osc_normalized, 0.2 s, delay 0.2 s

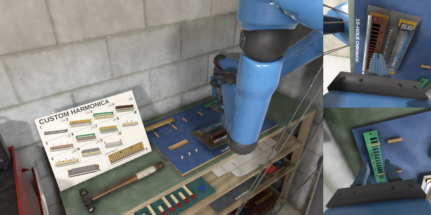R 640 -204 61, 0 0 -100, -100 1 0, 46. L 378 -6 84, 0 0 -100, 100 0 0, 3. Base. Camera -287 726 757, 74 -43 -51, -53 -85 -5

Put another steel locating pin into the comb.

[0.000, 0.000, 0.000, 0.000, 0.000, 0.000, 0.03, -0.005, 0.001, -0.016, 0.000, 0.000, 0.000, 0.91, 0.000, 0.000, 0.000]
